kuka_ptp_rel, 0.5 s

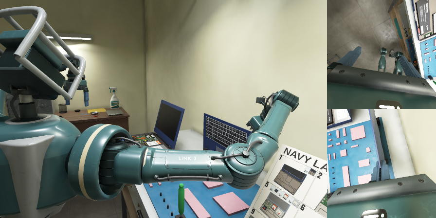R joints 80 79 -50 59 -77 95 -56, 462 -593 211, 46 35 -82, 62 -78 2, 3. L joints 141 37 -123 80 -52 99 -146, 472 250 306, 0 0 -100, 0 -100 0, 110. Torso joints 307. Base. Camera -324 -488 490, 93 31 -21, 31 -95 -1

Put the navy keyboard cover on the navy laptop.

R: PTP_REL {A1 1.54, A2 -0.49, A3 0.48, A4 -0.25, A5 -1.22, A6 1.26, A7 0.35}
R: GRIP(0.4)
L: PTP_REL {A1 0.04, A2 0.05, A3 0.00, A4 0.07, A5 0.00, A6 -0.01, A7 0.03}
